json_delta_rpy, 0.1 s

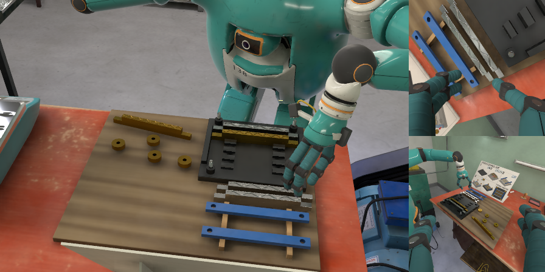R 247 -266 317, 63 71 -32, 78 -58 23, 126, tips 0 -75 146, 12 74 147, -12 74 147. L 548 215 83, 29 -14 -95, -86 39 -32, 47, tips 0 33 145, 12 -32 147, -12 -31 147. Base. Camera 1238 272 725, -73 -27 -63, -38 93 3

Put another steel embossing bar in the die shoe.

{"left": {"position": {"x": 0.3, "y": 0.2, "z": -1.4}}}
